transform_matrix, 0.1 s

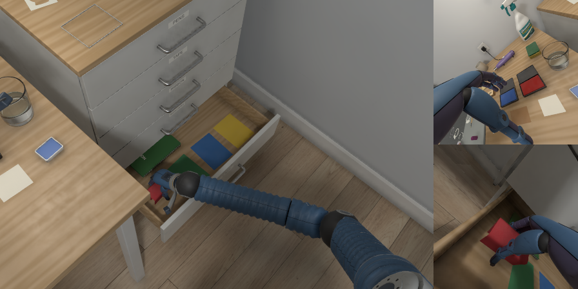R 794 -346 167, 6 0 -100, 100 2 6, 29, tips 15 15 145, 23 59 142, 6 58 141, -10 58 138. L 832 95 936, 0 0 -100, -97 -26 0, 116, tips 15 27 139, 23 -111 142, 6 -111 142, -10 -112 137. Camera 305 96 1637, 28 -43 -86, -74 -66 9
right matrix: -0.021 0.998 0.055 0.794 1.000 0.020 0.003 -0.346 0.002 0.055 -0.998 0.167; gripper: 0.029; thumb: 0.015 0.015 0.145; index: 0.023 0.059 0.142; middle: 0.006 0.058 0.141; ring: -0.010 0.058 0.138
left matrix: 0.259 -0.966 0.001 0.832 -0.966 -0.259 -0.001 0.095 0.001 -0.001 -1.000 0.936; gripper: 0.116; thumb: 0.015 0.027 0.139; index: 0.023 -0.111 0.142; middle: 0.006 -0.111 0.142; ring: -0.010 -0.112 0.137

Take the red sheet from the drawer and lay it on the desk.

right matrix: -0.021 0.998 0.053 0.796 1.000 0.021 0.004 -0.346 0.003 0.053 -0.999 0.209; gripper: 0.030; thumb: 0.015 0.014 0.145; index: 0.023 0.058 0.141; middle: 0.006 0.060 0.142; ring: -0.010 0.059 0.137
left matrix: 0.259 -0.966 0.000 0.833 -0.966 -0.259 0.000 0.095 0.001 0.000 -1.000 0.935
